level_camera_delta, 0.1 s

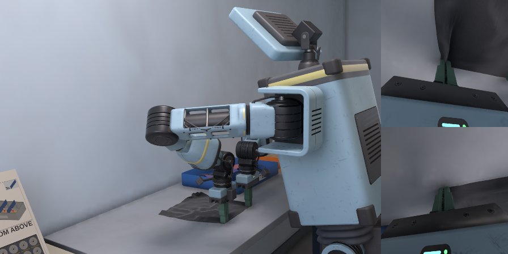R 200 521 1518, 0 100 0, -54 0 -84, 2. L 93 521 1362, 1 100 0, 57 -1 82, 2. Base. Camera 534, -1 14 99, 100 5 0

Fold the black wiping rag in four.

R495481502500500500498 L496480505500501500498 B500500500
